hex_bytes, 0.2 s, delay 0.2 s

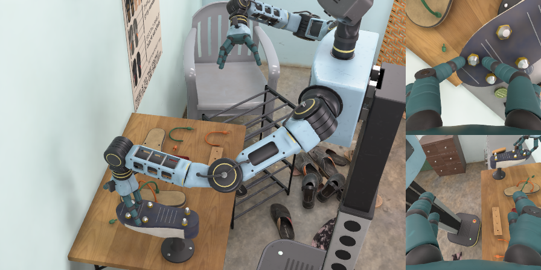R 126 923 1420, -1 51 -86, -97 19 13, 112, tips 19 -66 131, 19 66 131, -19 66 131, -19 -66 131. L -230 1158 985, 0 100 0, 64 0 -77, 23, tips 18 20 131, 19 -20 131, -19 -92 115, -19 92 115. Base. Camera 1341, 0 66 75, 100 0 0

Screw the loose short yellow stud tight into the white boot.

8008008008008008000008008008008008008008008008008008008008017FF7FB8008007F7CAB800800800800800800800800800800800800800800800
